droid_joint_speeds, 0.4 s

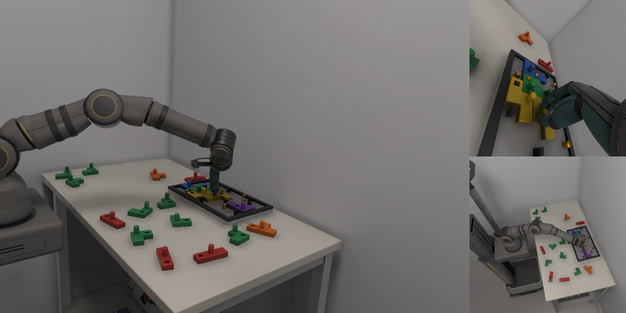R joints 14 60 -20 53 63 71 -104, 620 -113 43, 8 4 -100, 55 83 8, 10, tips 13 28 105, 20 51 106, 5 52 106. Torso joints 524. Base. Camera -58 -972 435, 64 73 -25, 76 -64 7

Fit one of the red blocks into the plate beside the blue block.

[0.00, 0.00, 0.00, 0.00, 0.00, 0.00, 0.00, 0.78, 0.000, -0.010, 0.000, 0.000, 0.009, 0.000, 0.000, 0.003, -0.003, 0.000, 0.000, 0.000, 0.000]
